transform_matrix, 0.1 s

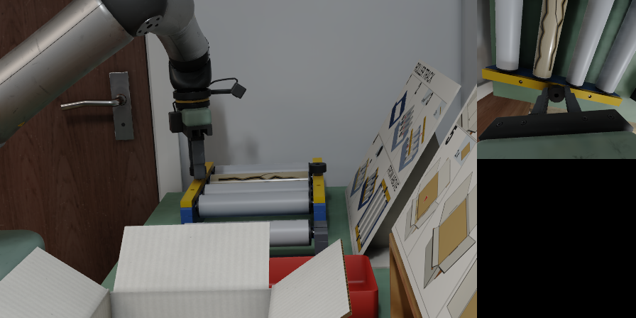R 379 358 89, 0 0 -100, 30 -95 0, 30. Camera 575 -984 400, -9 97 -21, 100 7 -6
matrix: 0.955 0.297 0.002 0.379 0.297 -0.955 -0.001 0.358 0.001 0.002 -1.000 0.089; gripper: 0.030

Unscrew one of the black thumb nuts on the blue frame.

matrix: 0.940 0.341 0.002 0.380 0.341 -0.940 -0.001 0.358 0.001 0.001 -1.000 0.092; gripper: 0.020
